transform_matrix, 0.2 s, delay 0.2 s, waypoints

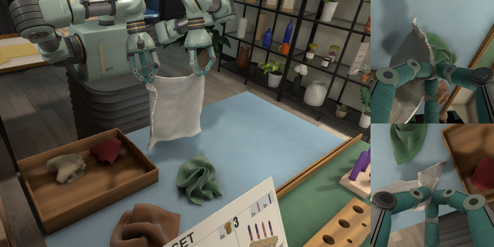R 452 -67 315, 34 1 -94, -78 -55 -29, 1, tips 0 -11 145, 4 5 143, -7 4 143. L 498 129 314, 28 0 -96, 63 75 18, 6, tips 0 12 144, 10 -3 143, -8 -6 144. Base. Camera 1194 -527 712, -64 55 -54, 62 78 6
right matrix: 0.516 -0.784 0.344 0.452 -0.838 -0.546 0.012 -0.067 0.179 -0.294 -0.939 0.315; gripper: 0.001; thumb: 0.000 -0.011 0.145; index: 0.004 0.005 0.143; middle: -0.007 0.004 0.143
left matrix: -0.719 0.634 0.283 0.498 0.660 0.751 -0.005 0.129 -0.215 0.183 -0.959 0.314; gripper: 0.006; thumb: 0.000 0.012 0.144; index: 0.010 -0.003 0.143; middle: -0.008 -0.006 0.144
base: 0.000 0.000 0.000

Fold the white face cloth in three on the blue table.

right matrix: 0.645 -0.638 0.420 0.481 -0.704 -0.710 0.003 -0.076 0.296 -0.298 -0.908 0.339; gripper: 0.000; thumb: 0.000 0.002 0.138; index: -0.008 -0.005 0.134; middle: 0.006 -0.004 0.134
left matrix: -0.808 0.479 0.345 0.484 0.510 0.860 0.000 0.139 -0.297 0.175 -0.939 0.339; gripper: 0.000; thumb: 0.000 0.001 0.138; index: -0.005 0.003 0.135; middle: 0.005 0.003 0.135
